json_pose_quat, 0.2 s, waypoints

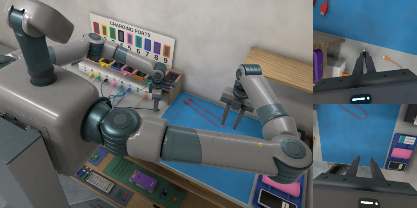R 500 -490 1097, 0 0 -100, -1 -100 0, 40. L 622 -86 880, 0 0 -100, -93 -38 0, 11. Base. Camera -280 -501 1839, 66 31 -68, 47 -88 6
{"right": {"position": [0.500, -0.490, 1.097], "rotation": [0.001, 1.000, -0.003, -0.001], "gripper": 0.040}, "left": {"position": [0.622, -0.086, 0.880], "rotation": [0.001, -0.829, 0.559, -0.001], "gripper": 0.011}, "base": [0.000, 0.000, 0.000]}

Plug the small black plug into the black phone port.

{"right": {"rotation": [0.001, 1.000, -0.004, 0.000]}, "left": {"position": [0.605, -0.074, 0.932], "rotation": [-0.001, -0.853, 0.522, 0.003], "gripper": 0.000}, "base": [0.000, 0.000, -0.001]}
